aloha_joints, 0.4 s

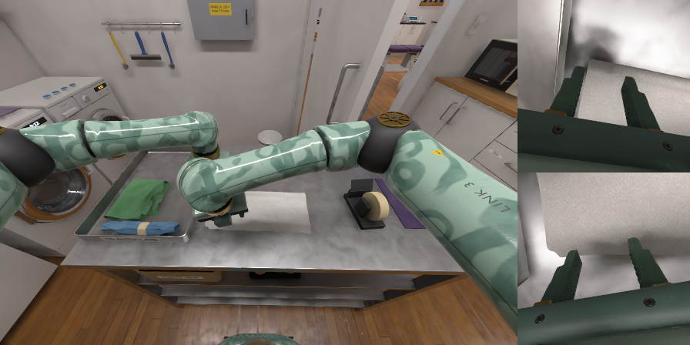R joints 100 -3 -101 100 105 -103 126, 411 79 64, 29 -4 -96, 19 -98 10, 55. L joints 98 30 -98 92 115 -96 -89, 530 138 55, 5 0 -100, 0 -100 0, 44. Torso joints 299. Base. Head 0 45. Camera 163 0 477, 71 0 -71, 0 -100 0
[1.705, 0.528, -1.715, 1.602, 2.012, -1.675, -1.546, 0.40, 1.741, -0.058, -1.758, 1.737, 1.839, -1.799, 2.190, 0.50, 0.299, 0.000, 0.000, 0.000, 0.000, 0.786]

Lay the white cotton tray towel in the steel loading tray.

[1.704, 0.527, -1.715, 1.602, 2.011, -1.674, -1.546, 0.40, 1.712, -0.211, -1.773, 1.549, 1.808, -1.787, 2.341, 0.50, 0.298, 0.000, 0.000, 0.000, -0.001, 0.786]
